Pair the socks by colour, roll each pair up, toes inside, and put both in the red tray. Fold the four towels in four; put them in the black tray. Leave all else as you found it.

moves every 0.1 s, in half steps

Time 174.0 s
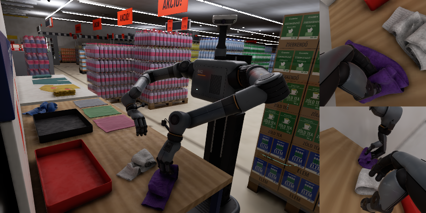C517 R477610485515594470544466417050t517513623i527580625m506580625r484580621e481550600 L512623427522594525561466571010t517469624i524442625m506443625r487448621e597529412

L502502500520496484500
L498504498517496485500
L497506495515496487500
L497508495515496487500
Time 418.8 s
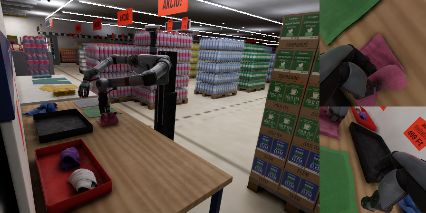C517 R342602642499598482496482402045t517516624i526578625m506578624r485578621e381530748 L409616571539574445543433439008t518464623i525440624m506440624r487444621e482547557

Lt500487496r500501500
Lm500504499
hold
L499504506498500498500t501486495r500501499
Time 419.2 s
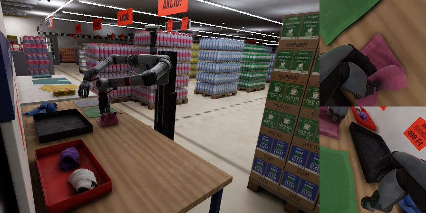C517 R342602642499598482496482402045t517516624i526578625m506578624r485578621e381530748 L409616571539574445543433439008t518465623i525441624m506440624r487444621e482547557

L493510515493500494500i499508497m500505498
L488512520491500494500r500501500
L487514522491500494500
L490514520493500496500m500504499
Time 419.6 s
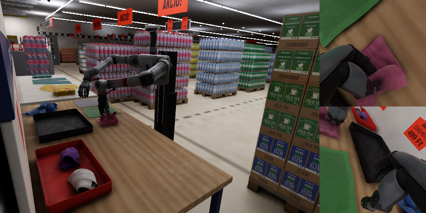C517 R342602642499598483496482402045t517516624i526578625m506578624r485578621e381530748 L407618574542570442540428443007t518465623i525441624m506441624r487445621e477548560

L490514516495500497500
L493514515495500497500
L493514513495500497500
L493514513496500497500
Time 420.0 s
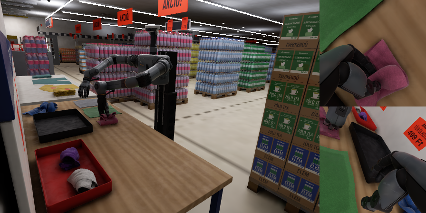C517 R342602642499598483496482402045t517516624i526578625m506578624r485578621e381530748 L405621577544566439539425446007t518465623i525441624m506441624r487445621e472550564

L493516513
L494516509498500500500
L496514507
L497510505498500500500
